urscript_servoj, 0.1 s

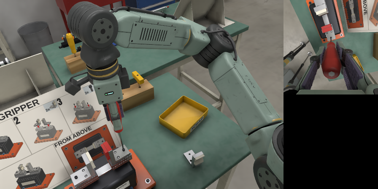R joints 27 111 -58 101 119 -115 -156, 581 196 294, -1 0 -100, 89 -46 0, 26. Torso joints 613. Base. Camera 247 363 697, 59 -45 -67, -66 -75 -8
servoj([0.4672, 1.9291, -1.0147, 1.7696, 2.0836, -2.0015, -2.7186])
rq_move(199)
set_torso([0.613])
set_base([0.000, 0.000, 0.0000])

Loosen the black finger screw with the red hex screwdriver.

servoj([0.4924, 1.9793, -1.0466, 1.7661, 2.1101, -1.9622, -2.5039])
rq_move(219)
set_torso([0.615])
